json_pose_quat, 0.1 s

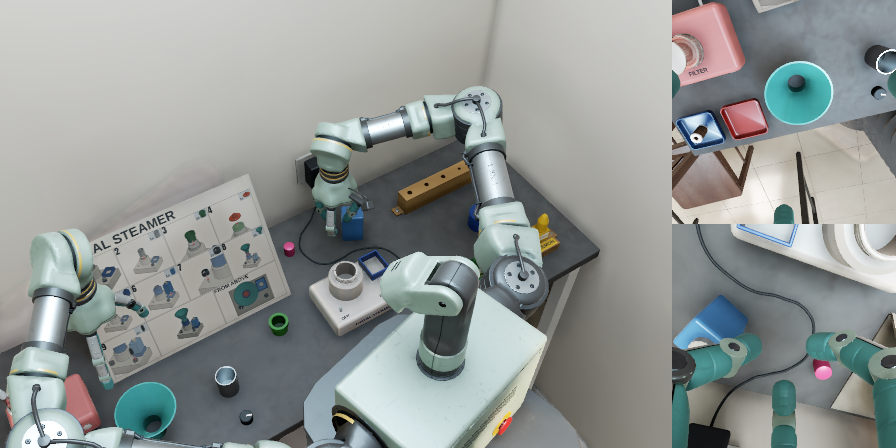R 499 -264 140, 0 0 -100, 44 90 0, 36, tips 0 -26 146, 23 13 146, -22 13 147. L 515 287 284, 0 0 -100, 0 -100 0, 142, tips 0 82 147, 71 -41 147, -71 -41 147. Base. Camera -239 459 1378, 45 -45 -77, -72 -70 -2
{"right": {"position": [0.499, -0.264, 0.140], "rotation": [0.002, 0.228, 0.974, 0.000], "gripper": 0.036, "thumb": [0.000, -0.026, 0.146], "index": [0.023, 0.013, 0.146], "middle": [-0.022, 0.013, 0.147]}, "left": {"position": [0.515, 0.287, 0.284], "rotation": [0.000, -1.000, 0.000, 0.001], "gripper": 0.142, "thumb": [0.000, 0.082, 0.147], "index": [0.071, -0.041, 0.147], "middle": [-0.071, -0.041, 0.147]}, "base": [0.000, 0.000, 0.000]}

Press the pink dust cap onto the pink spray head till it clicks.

{"right": {"position": [0.560, -0.221, 0.119], "rotation": [0.004, 0.151, 0.989, 0.004], "index": [0.022, 0.013, 0.146], "middle": [-0.021, 0.013, 0.146]}}
